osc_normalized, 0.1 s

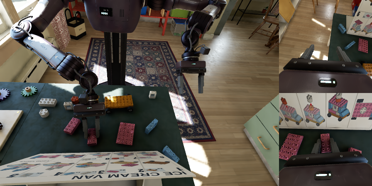R 663 -52 22, 71 9 -70, 12 -99 0, 30. L 534 342 149, 70 6 -71, 9 -100 0, 77. Base. Camera 942 61 553, -69 12 -72, 6 99 10

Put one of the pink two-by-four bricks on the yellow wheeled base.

[-0.001, 0.006, 0.050, -0.003, -0.001, 0.027, 1.00, 0.000, 0.000, 0.000, 0.000, 0.000, 0.000, -0.40, 0.000, 0.000, 0.000]
